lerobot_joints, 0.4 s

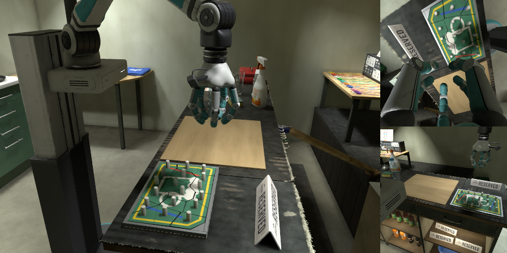R joints 35 42 74 0 64 -133, 591 -375 238, 0 0 -100, -13 99 0, 44, tips 0 -30 147, 29 -9 146, 18 24 147, -17 24 146, -29 -9 146. Torso joints 911. Base. Camera 614 -1094 505, -11 92 -38, 99 12 0
{"j1.pos": 35.2, "j2.pos": 42.4, "j3.pos": 73.5, "j4.pos": -0.2, "j5.pos": 64.0, "j6.pos": -132.6, "grip.pos": 28, "thumb_x.pos": 0.0, "thumb_y.pos": -30.0, "thumb_z.pos": 146.5, "index_x.pos": 28.6, "index_y.pos": -9.0, "index_z.pos": 146.5, "middle_x.pos": 17.6, "middle_y.pos": 24.1, "middle_z.pos": 146.8, "ring_x.pos": -17.4, "ring_y.pos": 24.2, "ring_z.pos": 146.3, "little_x.pos": -28.8, "little_y.pos": -9.1, "little_z.pos": 146.2, "t1.pos": 910.8, "forward.pos": 0.0, "left.pos": 0.0, "turn_left.pos": 0.0}

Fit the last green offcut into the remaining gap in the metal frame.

{"j1.pos": 35.2, "j2.pos": 43.3, "j3.pos": 70.3, "j4.pos": -0.2, "j5.pos": 66.4, "j6.pos": -131.1, "grip.pos": 28, "thumb_x.pos": 0.0, "thumb_y.pos": -30.4, "thumb_z.pos": 146.4, "index_x.pos": 28.8, "index_y.pos": -9.0, "index_z.pos": 146.4, "middle_x.pos": 17.8, "middle_y.pos": 24.1, "middle_z.pos": 146.7, "ring_x.pos": -17.6, "ring_y.pos": 24.3, "ring_z.pos": 146.2, "little_x.pos": -29.0, "little_y.pos": -9.0, "little_z.pos": 146.2, "t1.pos": 910.8, "forward.pos": 0.0, "left.pos": 0.0, "turn_left.pos": 0.0}
